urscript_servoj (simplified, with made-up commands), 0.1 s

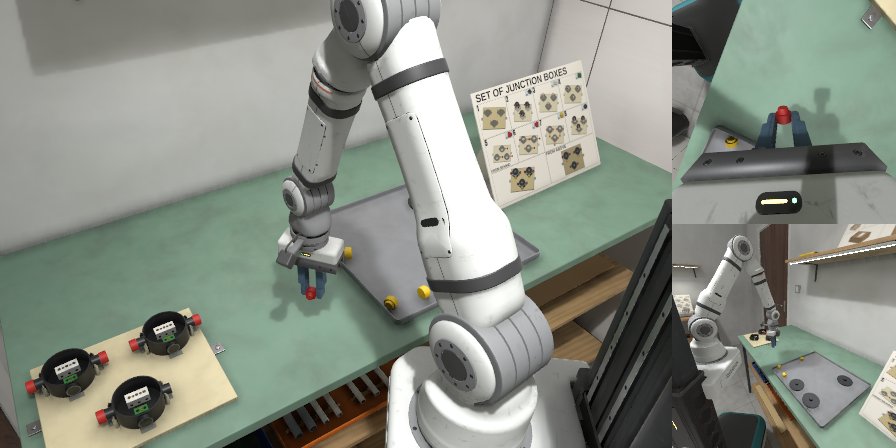R joints 47 28 131 -2 21 57, 323 -290 95, -1 -1 -100, 97 -22 0, 20. Torso joints 545. Base. Camera 189 457 824, 9 -79 -60, -99 -12 0
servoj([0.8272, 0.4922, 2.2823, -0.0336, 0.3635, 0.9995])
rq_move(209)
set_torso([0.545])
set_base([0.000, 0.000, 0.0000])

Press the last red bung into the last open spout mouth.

servoj([0.6830, 0.4982, 2.2685, -0.0033, 0.3736, 1.2552])
rq_move(255)
set_base([0.000, 0.000, -0.0001])
